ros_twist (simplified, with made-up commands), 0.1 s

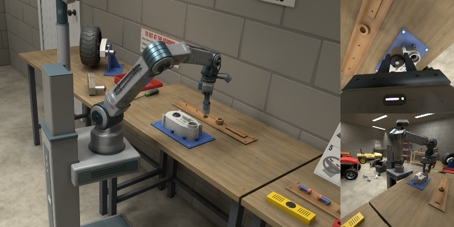R 516 -88 158, 1 0 -100, -64 -77 0, 35. Base. Camera -497 -1463 888, 47 78 -42, 87 -48 7

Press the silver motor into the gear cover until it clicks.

twist: {linear: {x: -0.164, y: -0.071, z: -0.004}, angular: {x: -0.01, y: 0.03, z: -0.04}}
gripper: {position: 0.025}
cmd_vel: {linear: {x: 0.000, y: 0.000}, angular: {z: 0.00}}
